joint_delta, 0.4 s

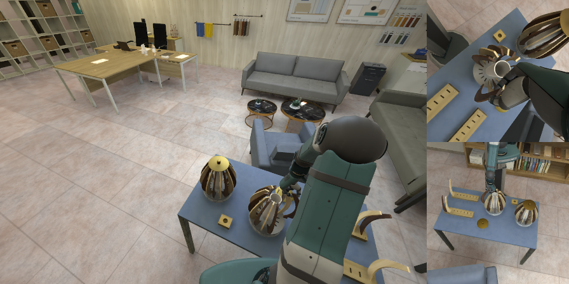R joints 30 32 113 35 -95, 418 -243 1109, -25 -55 -80, 34 72 -60, 5, tips 15 33 124, 15 63 125, 6 45 63. Torso joints 861. Base. Camera 24 168 1820, 75 -4 -66, -6 -100 0

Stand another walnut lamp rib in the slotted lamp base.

R460509517474440495t500510497i502488497m500500500
